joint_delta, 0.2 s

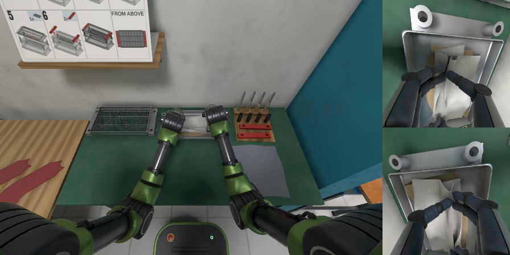R joints -16 14 96 -14 -63 -163, 631 -98 839, 15 0 -99, -99 1 -15, 0, tips 0 3 140, 12 19 145, -12 18 144. L joints -20 11 99 -18 -58 -159, 622 68 839, 25 -1 -97, 97 -1 25, 1, tips 0 8 142, 12 -10 144, -12 -9 145. Torso joints 578. Base. Head 0 55. Camera 106 0 1573, 57 0 -82, 0 -100 0

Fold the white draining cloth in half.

R500496510510480491540t500468505i500508502m500510502 L501504504512470491541t500522504i500481502m500480502 B500500500
